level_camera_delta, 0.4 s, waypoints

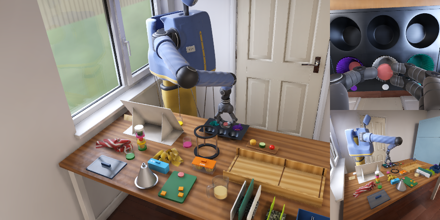R 322 1088 1721, 1 100 0, -81 0 59, 27, tips 0 -27 159, 15 22 160, -15 22 160. Base. Camera 1132, -5 47 88, 99 10 0

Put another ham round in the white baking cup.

R501503499500500500497t500502499i500499499m500498499 B500500500
